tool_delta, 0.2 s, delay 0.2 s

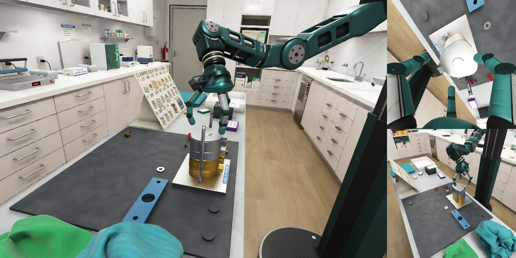R 66 211 581, 3 100 1, -35 0 94, 99, tips 0 -58 152, 50 29 152, -50 29 153. Base. Camera 1287, 2 38 93, 100 -5 0

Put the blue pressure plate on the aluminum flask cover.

R508464478500503532493t500504500i492496499m507496499 B500500500
